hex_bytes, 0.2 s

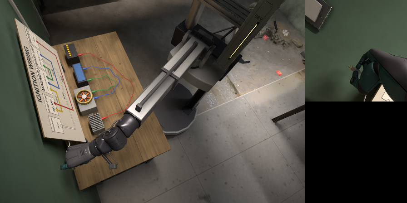R -209 833 71, -41 89 -18, -84 -45 -32, 0, tips 18 38 104, 19 57 103, 7 33 70, -8 29 64, -17 31 56. Base. Camera 2019, 13 91 40, 99 -14 0

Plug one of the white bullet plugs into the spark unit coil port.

86F9155EB71D847799FFF800800800800800800800800800800800800800800800800800800
